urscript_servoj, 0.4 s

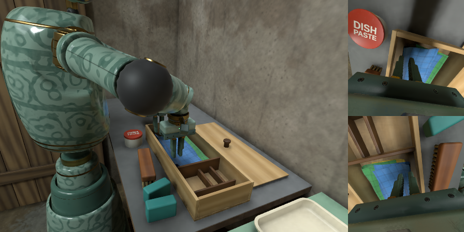R joints 85 75 -103 130 96 -87 -7, 337 -321 875, 0 -1 -100, -100 -1 0, 14. L joints 74 -9 -91 88 103 -112 45, 340 -125 875, 0 0 -100, 100 2 0, 14. Torso joints 326. Base. Camera 80 -848 1263, 38 84 -39, 91 -40 3
servoj([1.4836, 1.3153, -1.7998, 2.2746, 1.6713, -1.5253, -0.1184]) # right
rq_move(224) # right
servoj([1.2955, -0.1515, -1.5850, 1.5383, 1.8026, -1.9533, 0.7772]) # left
rq_move(224) # left
set_torso([0.326])
set_base([0.000, 0.000, 0.0000])

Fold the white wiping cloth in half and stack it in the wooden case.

servoj([1.6082, 1.3212, -1.8176, 2.2859, 1.7968, -1.5995, -0.1098]) # right
servoj([1.3705, -0.1535, -1.5541, 1.5488, 1.8975, -1.9893, 0.8009]) # left
set_base([0.000, 0.000, -0.0001])
